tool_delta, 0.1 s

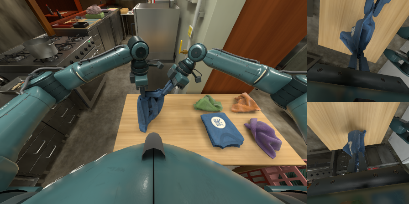R 58 344 371, -52 85 -9, 14 -2 -99, 6. L -52 347 358, 0 100 0, 14 0 -99, 8. Base. Head 0 49. Camera 1416, 0 75 66, 100 0 0

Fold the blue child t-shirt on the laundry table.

R499500501501500501501 L499499499501500501497 B500500500 E500500
